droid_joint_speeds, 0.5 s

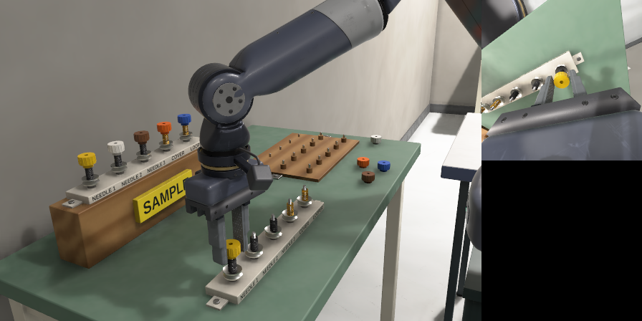R joints -50 59 54 0 67 -120, 446 452 65, 0 0 -100, 18 98 0, 33. Torso joints 529. Base. Camera 123 930 410, 50 -80 -35, -86 -51 -5

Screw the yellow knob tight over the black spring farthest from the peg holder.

[0.00, 0.00, -0.01, 0.00, 0.01, -0.01, 0.83, 0.000, 0.000, 0.000, 0.000]
